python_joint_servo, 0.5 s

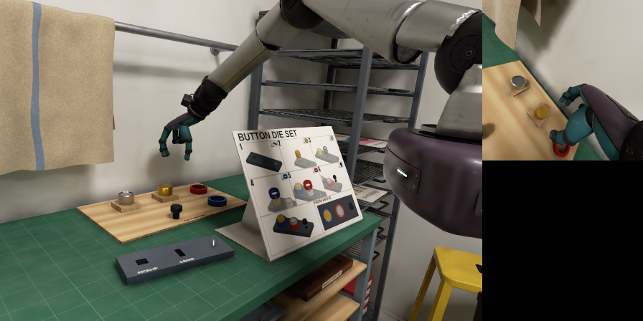R joints 41 71 4 50 29 30 -51, 666 -406 152, 0 0 -100, 98 -19 0, 61, tips 15 9 124, 24 85 125, 6 85 125, -10 40 66, -21 39 60. Torso joints 871. Base. Camera 267 502 369, 21 -95 -22, -97 -23 7
arm.servo_j([0.711, 1.242, 0.066, 0.867, 0.512, 0.516, -0.899])
arm.gripper.move(0.061)
arm.move_thumb(0.015, 0.009, 0.124)
arm.move_index(0.024, 0.085, 0.125)
arm.move_middle(0.006, 0.085, 0.125)
arm.move_ring(-0.010, 0.040, 0.066)
arm.move_little(-0.021, 0.039, 0.060)
torso.move(0.871)
base.move(0.000, 0.000, 0.000)

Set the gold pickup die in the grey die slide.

arm.servo_j([0.638, 1.432, 0.014, 0.682, 0.507, 0.464, -0.781])
arm.move_index(0.024, 0.084, 0.125)
